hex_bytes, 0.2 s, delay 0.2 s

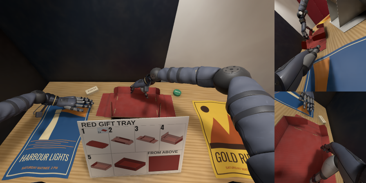R 14 582 481, 5 100 -3, -89 6 45, 96, tips 16 -12 123, 22 106 124, 4 106 125, -13 107 122, -28 104 102. L -385 622 374, 20 98 4, -95 20 -22, 28, tips 55 -104 75, 26 -140 101, 4 -153 102, -18 -145 97, -39 -120 89. Base. Head 0 49. Camera 1440, 0 75 66, 100 0 0

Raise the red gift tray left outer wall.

79D87F78F82181C9920008008008008008008008008008008008008008008008008088068768297F6800B45800800800800800800800800800800800800800800800800800800800800
